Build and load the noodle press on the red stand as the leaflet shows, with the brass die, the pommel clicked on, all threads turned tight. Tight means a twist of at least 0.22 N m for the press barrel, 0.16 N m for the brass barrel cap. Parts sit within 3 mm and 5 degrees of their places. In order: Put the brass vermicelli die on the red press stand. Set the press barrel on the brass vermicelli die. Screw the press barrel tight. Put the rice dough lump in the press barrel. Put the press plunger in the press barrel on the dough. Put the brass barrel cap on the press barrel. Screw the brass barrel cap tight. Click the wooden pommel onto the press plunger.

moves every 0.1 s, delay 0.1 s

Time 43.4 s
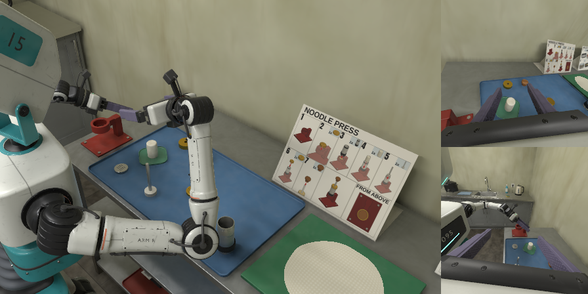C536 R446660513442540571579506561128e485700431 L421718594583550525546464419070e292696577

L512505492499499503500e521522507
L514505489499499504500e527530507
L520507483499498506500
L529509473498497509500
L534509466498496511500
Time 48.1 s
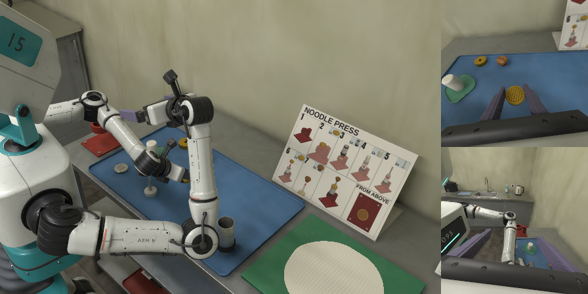C536 R446660513442540571579506561128e485700431 L465750553536570562585503448050e391686568

L458484536
L459489537499501500500
L459492537499502500500
L460493538500503500500
L460494538500504499500e438491523
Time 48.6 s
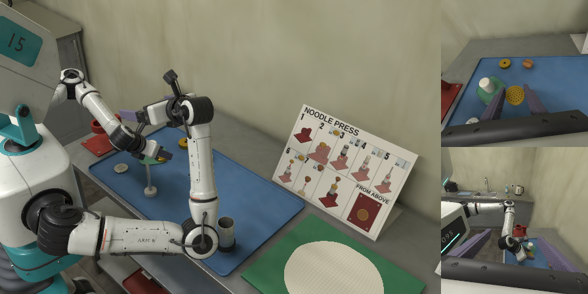C536 R446660514442540571579506561128e485700431 L443743573537571561584502446050e364679586

L460494537500504499500e432492519
Re499500503 L460493536500503499500e430495511
L459494535500503499500e428503504
L459493535500503499500e424504497
L458491535500502500500
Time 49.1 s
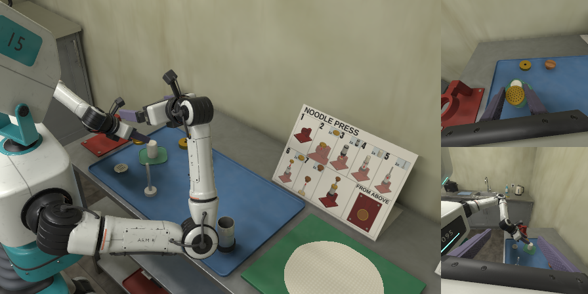C536 R446660514442540571579506561128e485700432 L421740593543570557580500440050e324678591

L457489534501502500500
L457489532501502499500
L456489532
L456488531501501500500
L457489529502501500500
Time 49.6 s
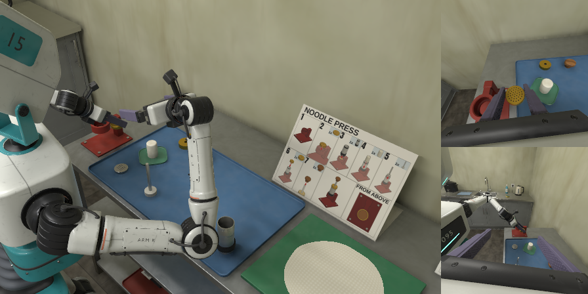C536 R446660514442540571579506561128e485700432 L397734611546569556578499437050e289681577

L462493525
L469499521501500500500e476509475
L481505513
L491510506
L496508502
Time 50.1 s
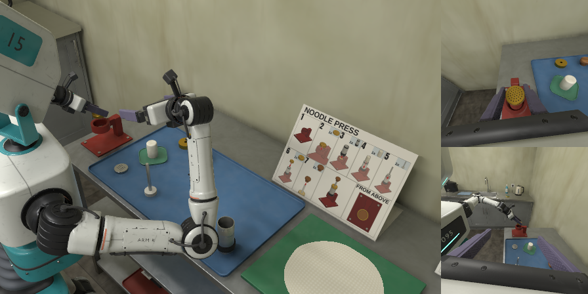C536 R446660514442540571579506561128e485700432 L381734622547568557577500436050e276685565

L499503500500500500500
hold
hold
L501501499
L502504499500501500500
